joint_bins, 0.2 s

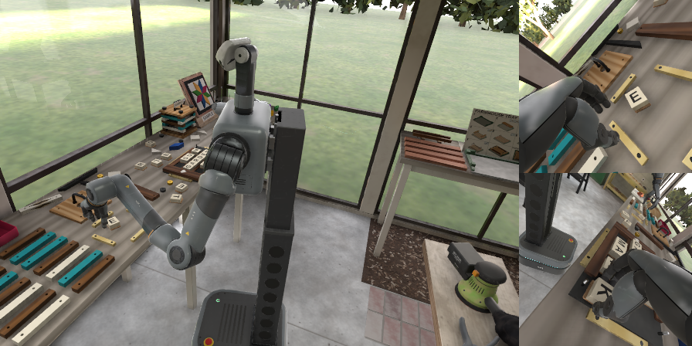R joints -23 70 15 64 111 -92 -114, 235 -645 882, -4 2 -100, 29 96 1, 35, tips 17 20 124, 26 71 125, 6 71 125, -14 43 56. L joints 13 24 -24 111 29 -74 0, 551 120 935, 0 0 -100, -81 59 0, 45, tips 17 -16 124, 26 -77 125, 6 -78 125, -13 -40 67. Torso joints 747. Base. Camera -53 1026 1744, 3 -86 -51, -99 -8 8

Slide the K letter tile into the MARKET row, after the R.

123 127 130 137 128 132 133 52 128 128 128 128 128 128 128 128 128 128 128 128 128 128 128 127 128 128 128 119 128 128 128 128 128 128 128 128 128 128 128 128 128 128 128 128
